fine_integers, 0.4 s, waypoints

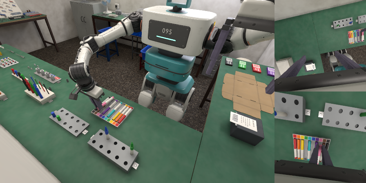R 467 -191 62, -20 -1 -98, 7 -100 0, 14. L 379 311 414, 0 0 -100, 0 -100 0, 128. Base. Camera 769 253 604, -64 -42 -65, -57 82 3
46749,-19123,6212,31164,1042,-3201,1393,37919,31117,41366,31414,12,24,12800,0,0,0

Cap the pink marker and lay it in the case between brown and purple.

46572,-19229,4384,31137,1045,-3582,0,37914,31123,41363,31416,11,21,12800,-9,-4,0
